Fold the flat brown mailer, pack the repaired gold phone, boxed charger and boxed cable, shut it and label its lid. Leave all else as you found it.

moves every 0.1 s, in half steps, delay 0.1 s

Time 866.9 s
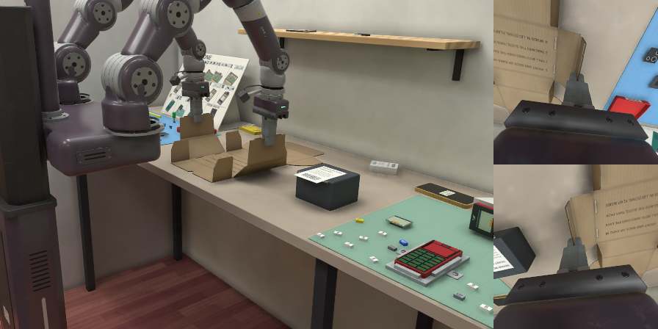C517 R514584579497600504436495576002e479476545 L460585645503600496436505576001e421476614

R459478543490502492500 L534478451510502510500
R459488543488502490500 L534488453512502510500
R463496539490500490500 L531496457510500510500
R469502535492500492500 L525502463508500508500
R475504527494502494500 L519506471506502506500
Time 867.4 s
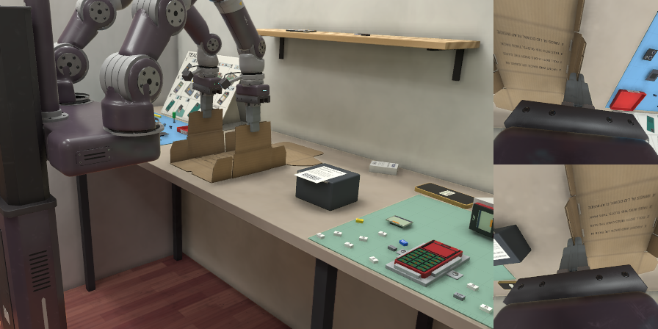C517 R505580589507600493436510576002e470476553 L469580633494599508436490576001e428476604

R484504515 L511506480
R504500492508502508500 L492504504490500492500
R525498467521500517500 L471500529479500483500
R538502451527502523500 L458504546473500479500
R544508444527502523500 L454510552471500477500
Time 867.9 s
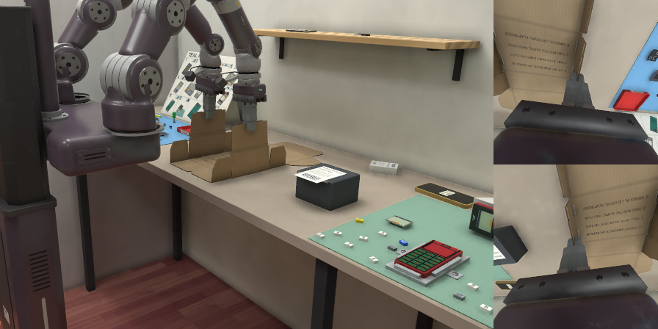C517 R506579588501600500435501576002e474475548 L468580635500600501436499577001e423475609

R544518446527502523500 L456518552471500477500
R542524450527502525500 L460524547471500477500
R531522463527502523500 L471520537473500479500
R519514475523502519528 L481514525477500481528
R510506488512502512500 L490506510486500486500
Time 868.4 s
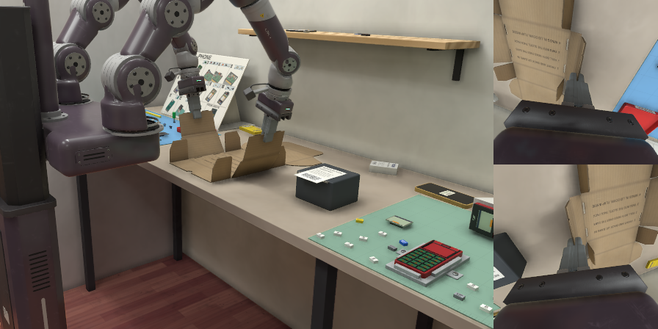C517 R516584576479594525439467572002e488480537 L458585646520595475439532573001e415480625

R502500494
hold
R498496496 L496496500
R502486496 L494486504
R506474494 L492474506
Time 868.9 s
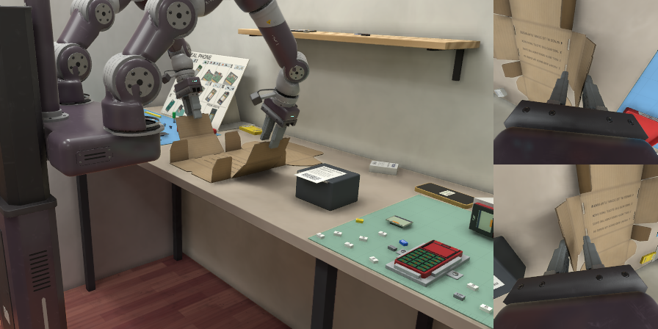C517 R516584575476593529441463571030e489480536 L457585647524593471441538571029e414480626

R506462490498500496500 L490462508504500504500
R502456488496496492540 L494456504506504504540
R480468489492474486540 L511470482512524500540
R456486490487450478540 L529492459516546495540
R444494490485438475525 L542502446518558493521
